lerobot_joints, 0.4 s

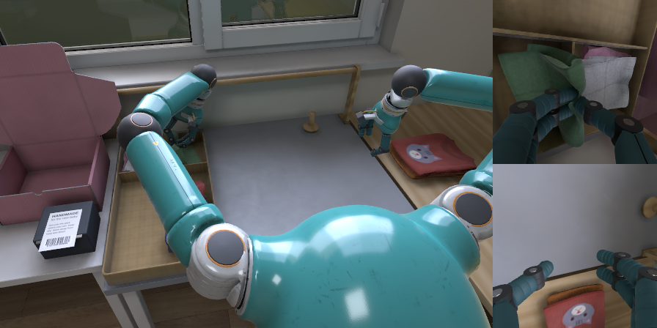R joints 144 95 -82 131 101 -88 69, 454 -241 140, 31 -1 -95, 95 -1 31, 52, tips 0 -35 145, 12 34 147, -12 34 146. L joints 135 58 -94 69 -93 104 126, 646 302 80, -1 45 -89, 0 89 45, 0, tips 0 7 144, 12 -6 145, -12 -8 146. Torso joints 265. Base. Camera -226 253 721, 74 -15 -65, -20 -98 0
{"right_j1.pos": 144.2, "right_j2.pos": 95.3, "right_j3.pos": -81.6, "right_j4.pos": 131.4, "right_j5.pos": 101.4, "right_j6.pos": -88.2, "right_j7.pos": 68.6, "right_grip.pos": 41, "right_thumb_x.pos": 0.0, "right_thumb_y.pos": -35.0, "right_thumb_z.pos": 145.4, "right_index_x.pos": 11.5, "right_index_y.pos": 34.2, "right_index_z.pos": 146.6, "right_middle_x.pos": -11.5, "right_middle_y.pos": 34.2, "right_middle_z.pos": 146.5, "left_j1.pos": 134.8, "left_j2.pos": 58.1, "left_j3.pos": -94.3, "left_j4.pos": 69.1, "left_j5.pos": -93.1, "left_j6.pos": 103.7, "left_j7.pos": 126.3, "left_grip.pos": 0, "left_thumb_x.pos": 0.0, "left_thumb_y.pos": 6.6, "left_thumb_z.pos": 143.6, "left_index_x.pos": 11.5, "left_index_y.pos": -6.4, "left_index_z.pos": 145.2, "left_middle_x.pos": -11.5, "left_middle_y.pos": -7.6, "left_middle_z.pos": 146.1, "t1.pos": 264.9, "forward.pos": 0.0, "left.pos": 0.0, "turn_left.pos": 0.0}

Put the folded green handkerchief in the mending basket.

{"right_j1.pos": 144.2, "right_j2.pos": 95.3, "right_j3.pos": -81.6, "right_j4.pos": 131.5, "right_j5.pos": 101.4, "right_j6.pos": -88.3, "right_j7.pos": 68.6, "right_grip.pos": 42, "right_thumb_x.pos": 0.0, "right_thumb_y.pos": -35.3, "right_thumb_z.pos": 145.5, "right_index_x.pos": 11.5, "right_index_y.pos": 34.2, "right_index_z.pos": 146.6, "right_middle_x.pos": -11.5, "right_middle_y.pos": 34.7, "right_middle_z.pos": 146.5, "left_j1.pos": 134.2, "left_j2.pos": 61.5, "left_j3.pos": -94.9, "left_j4.pos": 69.8, "left_j5.pos": -94.9, "left_j6.pos": 102.9, "left_j7.pos": 123.4, "left_grip.pos": 0, "left_thumb_x.pos": 0.0, "left_thumb_y.pos": -1.6, "left_thumb_z.pos": 139.8, "left_index_x.pos": 11.5, "left_index_y.pos": -0.3, "left_index_z.pos": 142.3, "left_middle_x.pos": -11.5, "left_middle_y.pos": 0.4, "left_middle_z.pos": 142.6, "t1.pos": 264.9, "forward.pos": 0.0, "left.pos": 0.2, "turn_left.pos": 0.0}
